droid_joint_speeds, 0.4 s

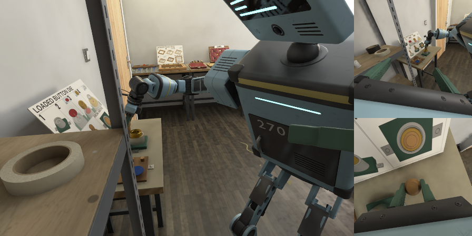R joints -11 69 49 111 62 -85 -139, 387 -625 50, 32 -24 -92, -61 -79 0, 37. L joints 72 60 -17 131 120 -50 133, 406 145 314, 20 -97 -17, -90 -12 -42, 110. Torso joints 388. Base. Camera 682 225 449, -53 -75 -40, -80 59 -5

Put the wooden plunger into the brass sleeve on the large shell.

[0.06, 0.06, 0.16, 0.10, 0.10, -0.24, 0.05, 0.72, 0.00, 0.00, 0.00, 0.00, 0.00, 0.00, 0.00, 0.00, 0.000, 0.000, 0.000, 0.000]
